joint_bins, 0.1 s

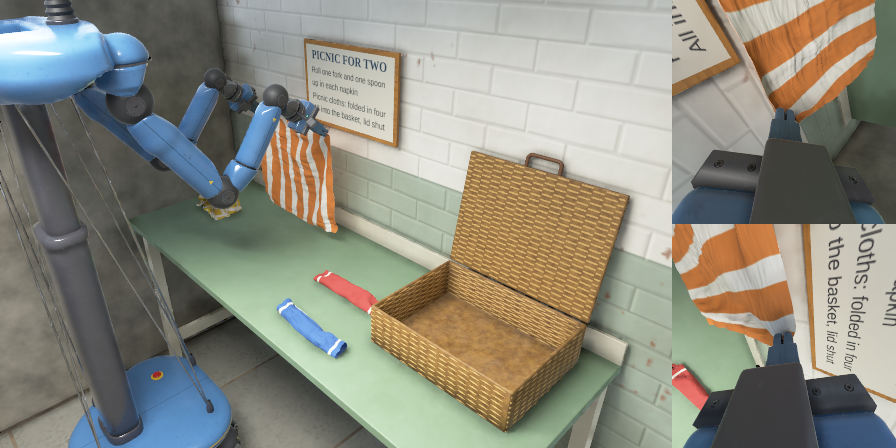R joints 9 28 120 7 -98 -95, 647 -279 1248, 76 0 -64, 64 0 76, 2. L joints -21 30 115 -16 -97 -113, 646 62 1248, 76 0 -65, -53 57 -63, 2. Torso joints 782. Base. Camera -393 -1532 1772, 58 67 -47, 75 -67 -3

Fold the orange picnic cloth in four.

128 128 128 128 128 128 9 129 128 129 129 128 113 8 128 128 128 128
